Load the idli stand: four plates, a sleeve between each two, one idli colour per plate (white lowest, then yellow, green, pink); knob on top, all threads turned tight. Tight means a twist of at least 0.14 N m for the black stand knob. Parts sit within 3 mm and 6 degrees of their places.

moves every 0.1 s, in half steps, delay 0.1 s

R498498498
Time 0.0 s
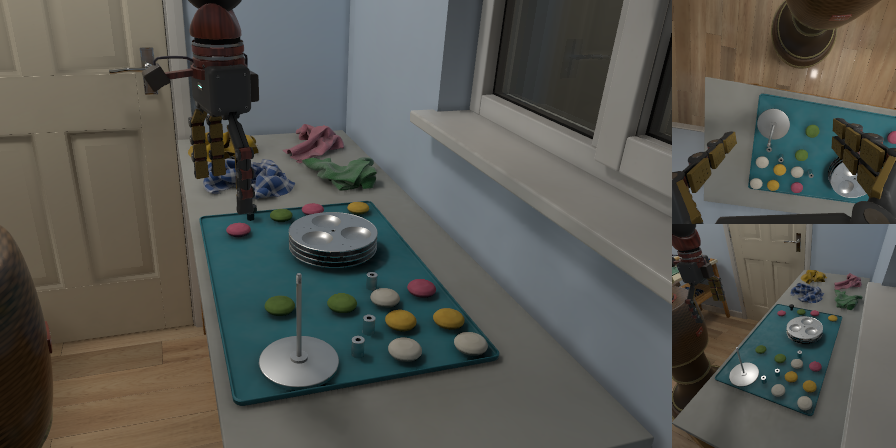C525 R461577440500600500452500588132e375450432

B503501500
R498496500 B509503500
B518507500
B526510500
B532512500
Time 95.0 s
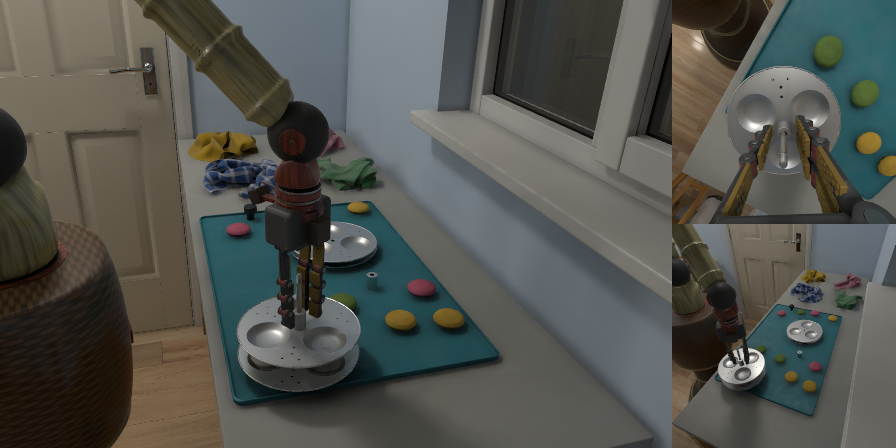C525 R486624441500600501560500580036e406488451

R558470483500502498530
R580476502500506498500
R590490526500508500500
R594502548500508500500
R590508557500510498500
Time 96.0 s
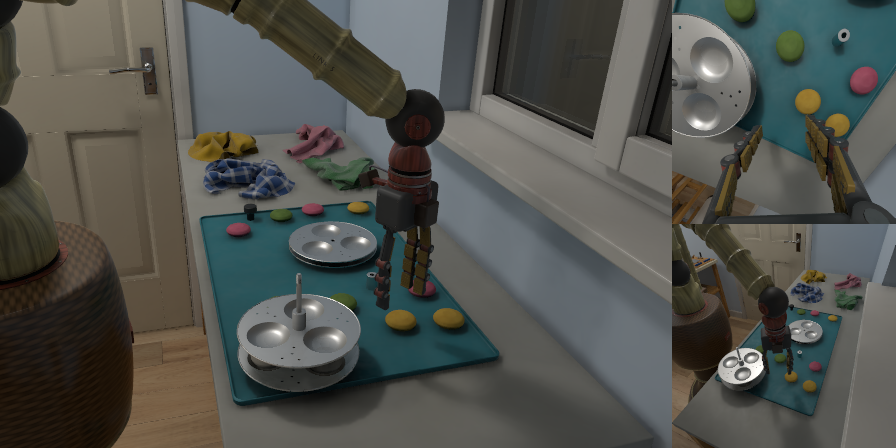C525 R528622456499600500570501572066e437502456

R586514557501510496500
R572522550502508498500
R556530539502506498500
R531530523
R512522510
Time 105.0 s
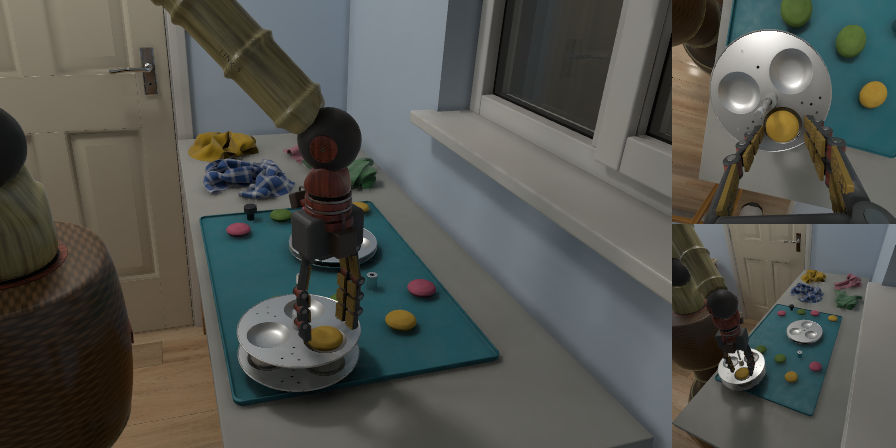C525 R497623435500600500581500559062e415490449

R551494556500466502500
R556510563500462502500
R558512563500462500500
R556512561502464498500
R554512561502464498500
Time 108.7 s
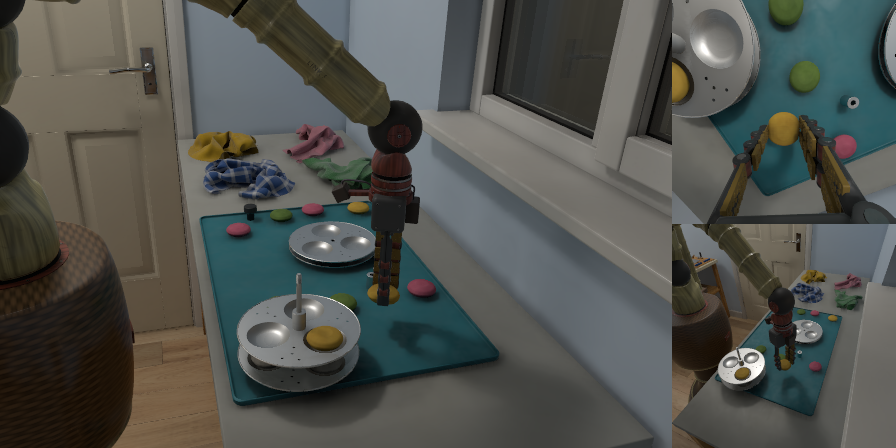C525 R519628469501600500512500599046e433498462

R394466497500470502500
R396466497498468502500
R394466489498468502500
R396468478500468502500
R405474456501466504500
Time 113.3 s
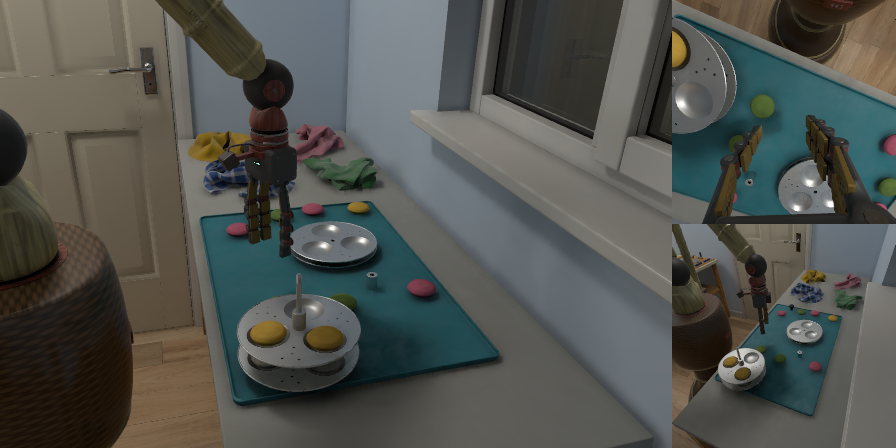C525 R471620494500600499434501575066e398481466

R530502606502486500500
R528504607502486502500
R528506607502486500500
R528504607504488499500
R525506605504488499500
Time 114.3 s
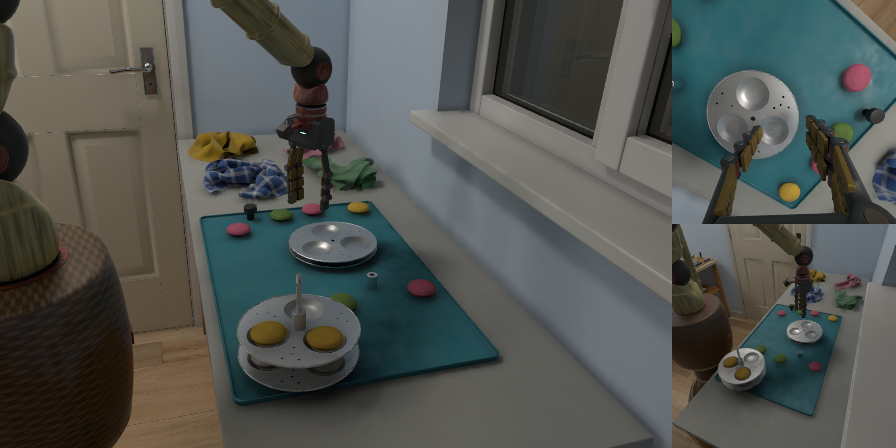C525 R487623551499600499418500557066e418494495

R543504600504488499500
R550504595504488499500
R559504589502488498500
R570504581502488498500
R576506571502488500500
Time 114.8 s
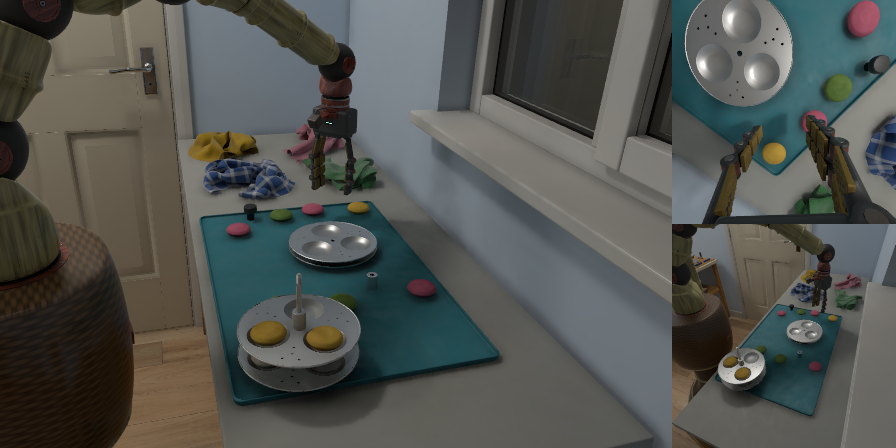C525 R500625577500600499412500548066e429509512

R572516558502490500500
R559526544504494497500
R535528524504496497500
R513522506
R501510496
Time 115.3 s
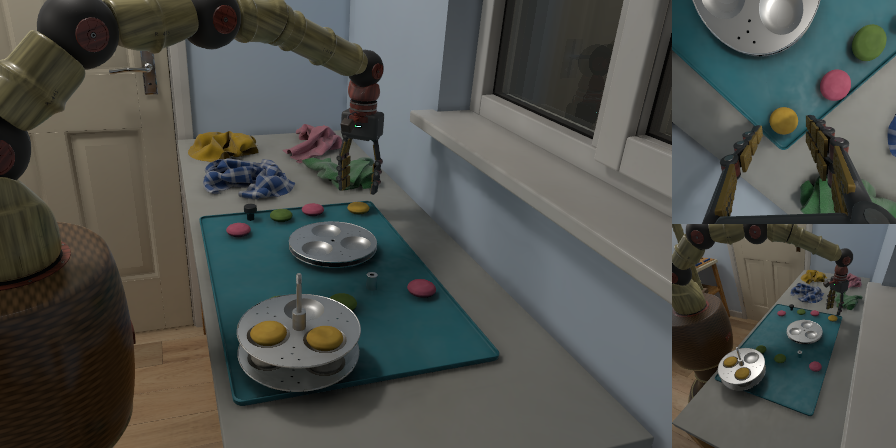C525 R515631589499600499409500542066e440527522

hold
hold
hold
R500498498
hold
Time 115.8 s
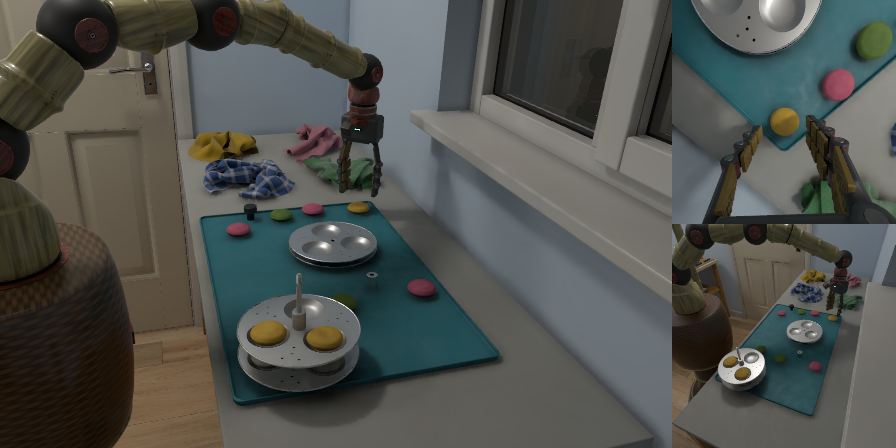C525 R515632589500600500409500542066e441528522

R499496496
R499496494
hold
hold
hold
R498512498
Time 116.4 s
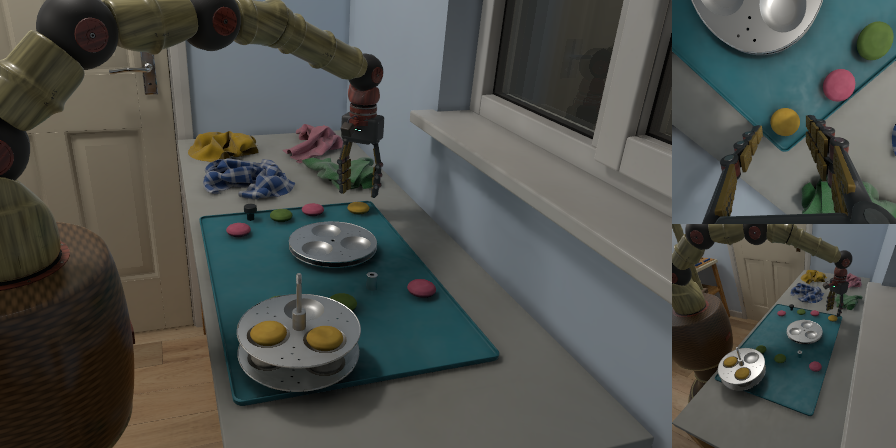C525 R515632589500600500409500542066e441528522

R496530501
R496540501
R498536498
R499526496
R497516494500500500480
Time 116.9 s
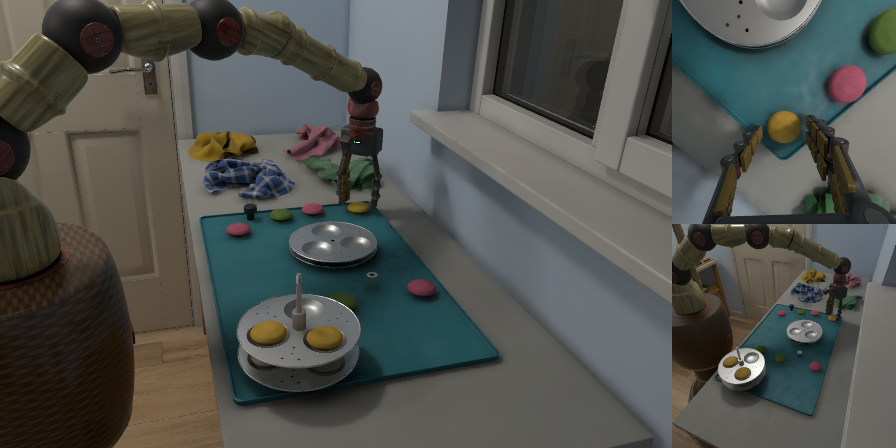C525 R515641590500600500409500542066e442532523

R497508496
R498502498
hold
hold
R499496496
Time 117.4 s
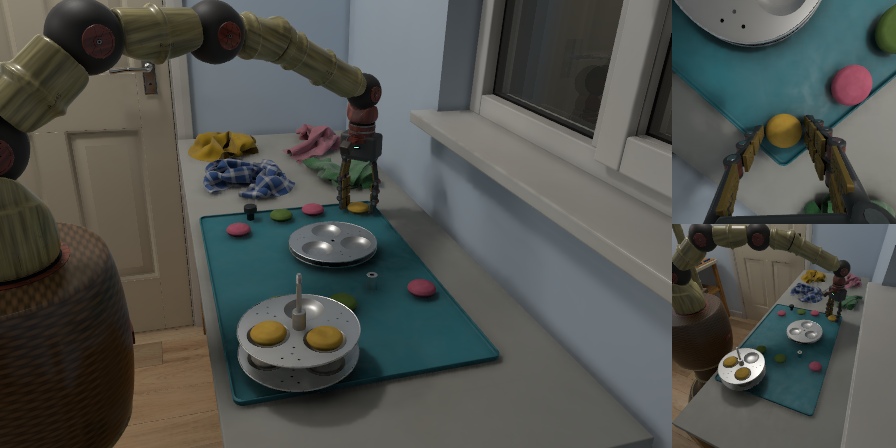C525 R514643590500600500409500542058e442534524

hold
R499496496500500500497
hold
hold
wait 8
R498486498
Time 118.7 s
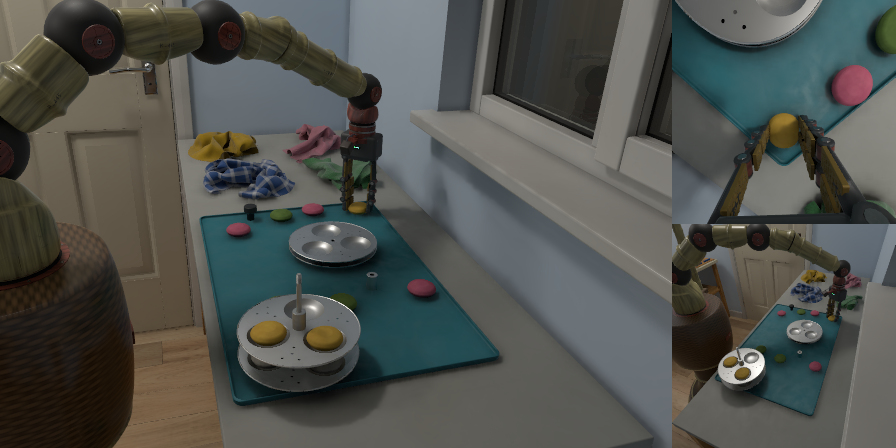C525 R515643589500600500409500542044e442534524

R497470496
R497448486
R494434469
R487438439
R482454412
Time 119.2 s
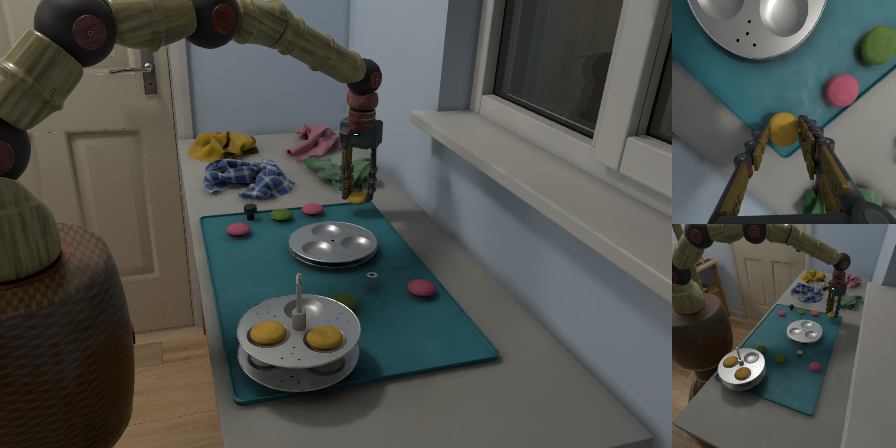C525 R514633585500600500409500542044e440527521

R479472396
R479482394
R479486394
R479486394
R478484392
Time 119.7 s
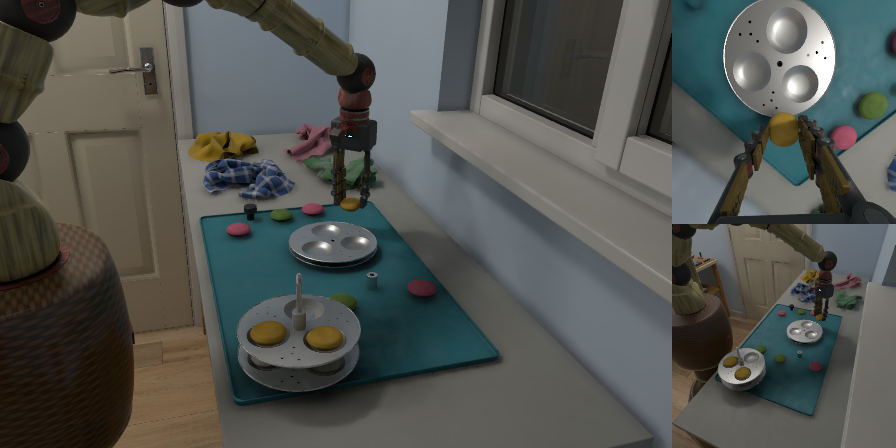C525 R508627559500600500409500542044e434509506

R478484392
R480484392
R479486394
R479486394
R479486394
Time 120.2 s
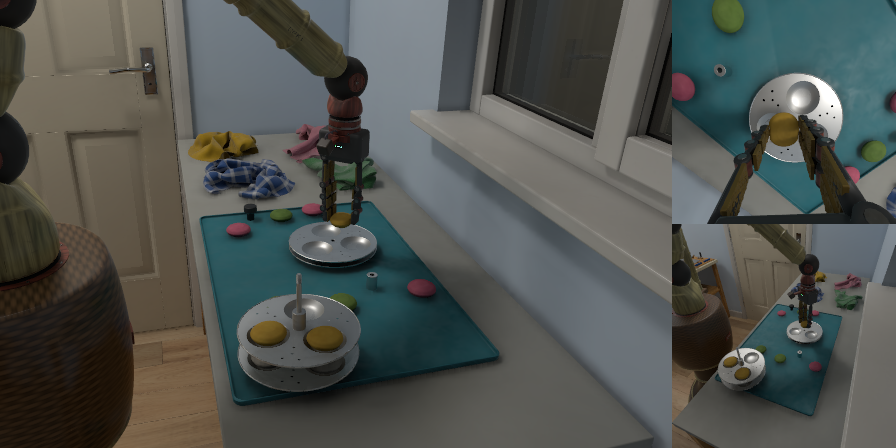C525 R502624531500600500409500542044e427497490

R481484394
R478484392
R478484392
R479486394
R481486394
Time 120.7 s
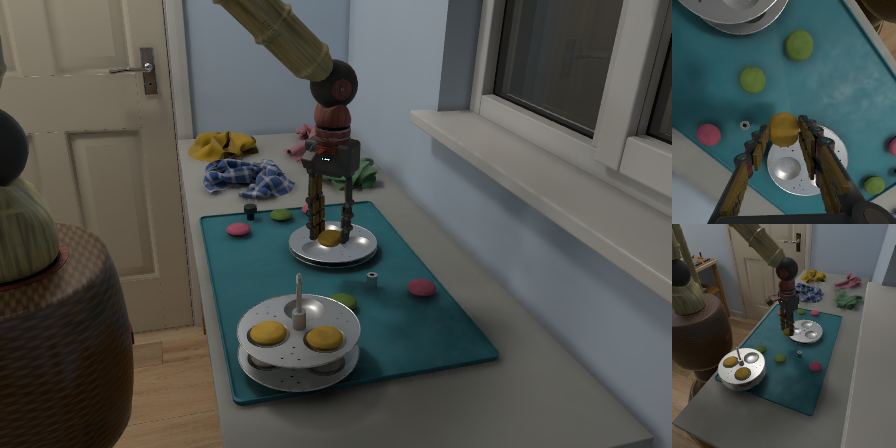C525 R497621503500600501409500542044e420488476

R481486394
R481484394
R478486392
R478486392
R479486396
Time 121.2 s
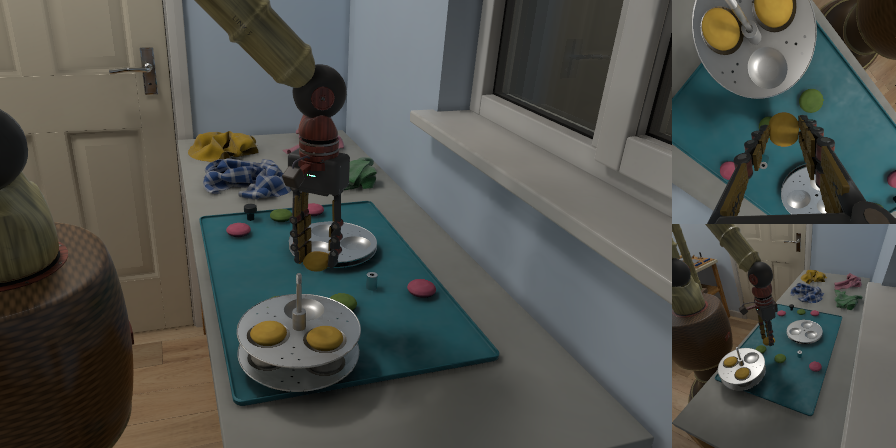C525 R491618475500600501409500542044e412483464

R481490406
R483496420
R490504445
R495508470
R498508490
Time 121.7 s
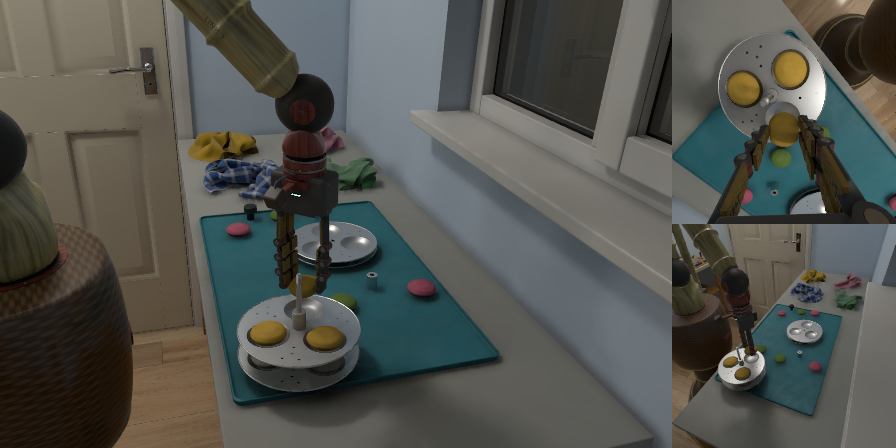C525 R487618454500600501409500542044e408481456

hold
hold
hold
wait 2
R498496502
hold
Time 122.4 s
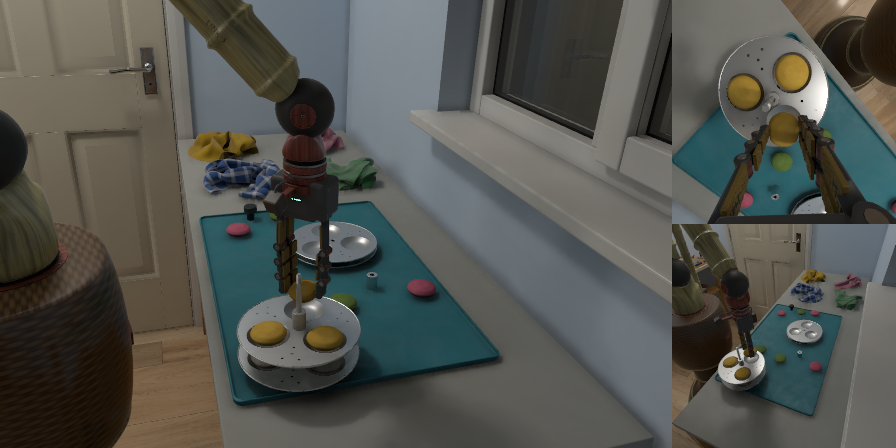C525 R487619454500600500409500542044e409481455

hold
hold
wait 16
R498512498
R498526498
R496532499500502500500
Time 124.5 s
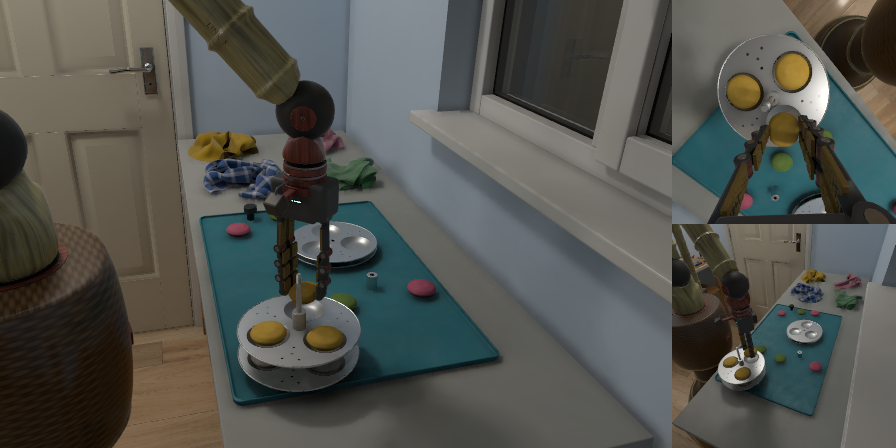C525 R487621454500600500409500542044e409482455

R498526498
R496518499
R498510500500500498518
R498504500
hold
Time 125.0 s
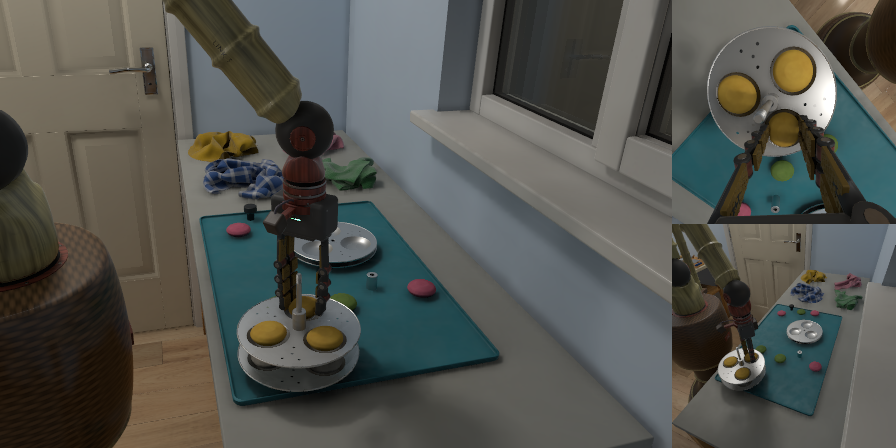C525 R488627454500600500410500543044e413484455

hold
hold
hold
hold
hold
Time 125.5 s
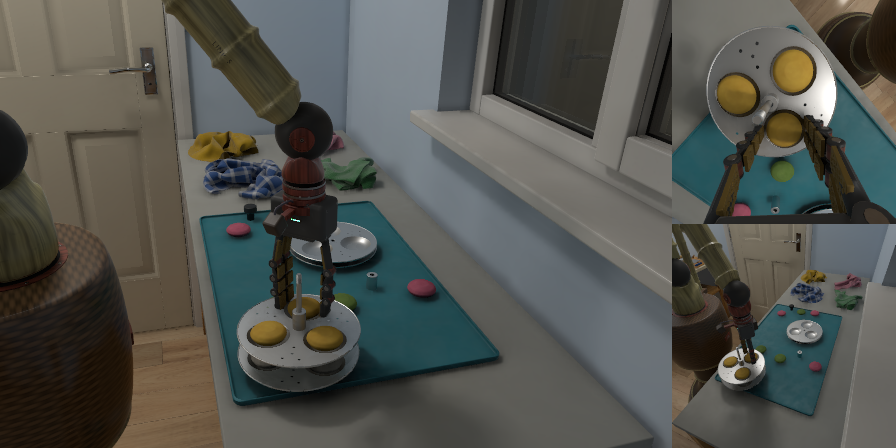C525 R487627454500600500410500543062e413485455

hold
hold
R498486500
R497472505
R494456521499496496500
R488452545496490491460
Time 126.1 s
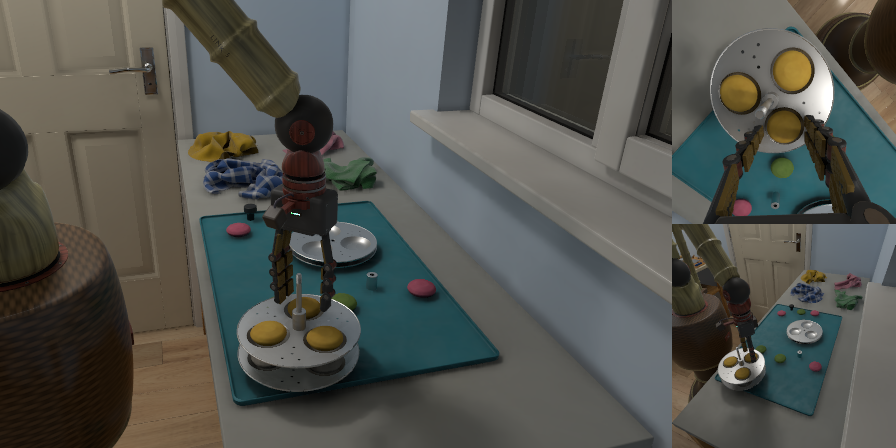C525 R487624454500600500410501543062e412483455

R483466576493486483460
R479488597492482479460
R479502608492480477500
R479506608494480477500
R479506608498480476500
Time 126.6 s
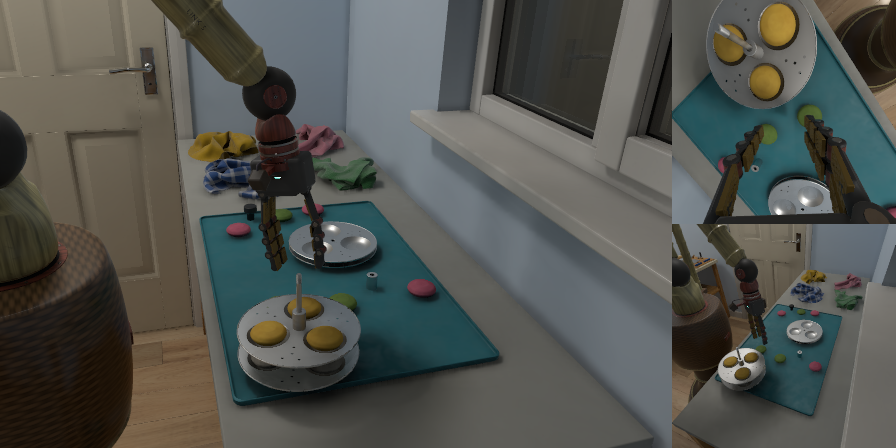C525 R483619477518598493406519528062e399479463

R477506608498480476500
R477508606498480476460
R477508606498478476466
R479508608500478476500
R479506608502480475500
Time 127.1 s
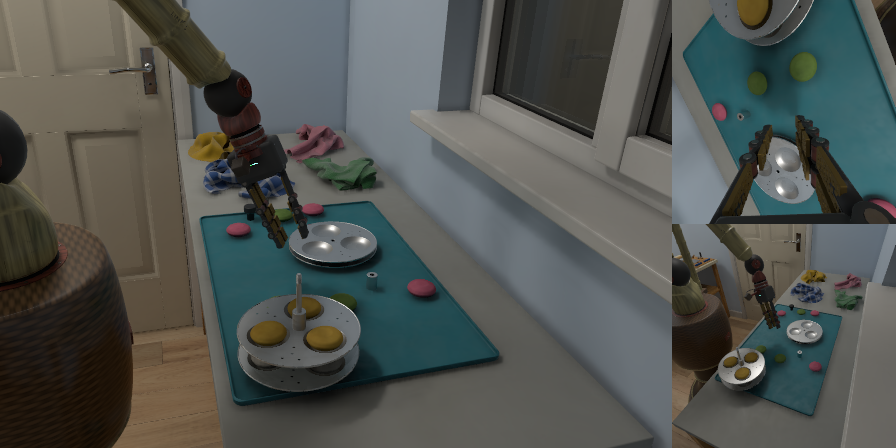C525 R478622506541591494409541509031e389483469

R479508606502480477500
R478510602502480477500
R482520589502482479500
R487528572503484483500e505540530
R493530540502490489500e516522530
